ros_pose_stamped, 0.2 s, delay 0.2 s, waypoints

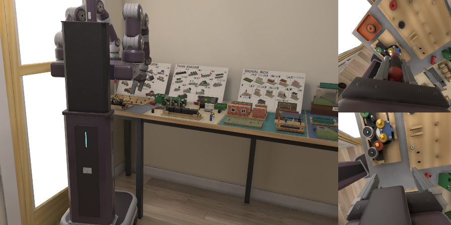R 368 -147 113, 9 29 -95, 96 -28 0, 94. L 421 13 204, -1 0 -100, 35 -94 0, 30. Base. Camera -1618 -545 507, 96 8 -26, 9 -100 3
right_pose: {position: {x: 0.3678, y: -0.1469, z: 0.1130}, orientation: {x: -0.792, y: -0.591, z: -0.123, w: 0.090}}
right_gripper: {position: 0.0939}
left_pose: {position: {x: 0.4214, y: 0.0128, z: 0.2035}, orientation: {x: -0.984, y: -0.179, z: 0.003, w: 0.000}}
left_gripper: {position: 0.0299}
base: {forward: 0.0000, left: 0.0000, turn_left: 0.000}

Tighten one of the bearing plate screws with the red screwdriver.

right_pose: {position: {x: 0.3684, y: -0.1470, z: 0.1128}, orientation: {x: -0.792, y: -0.591, z: -0.123, w: 0.090}}
left_pose: {position: {x: 0.4232, y: 0.0124, z: 0.2040}, orientation: {x: -0.794, y: -0.607, z: 0.002, w: 0.003}}
left_gripper: {position: 0.0206}
base: {forward: 0.0000, left: 0.0004, turn_left: 0.000}
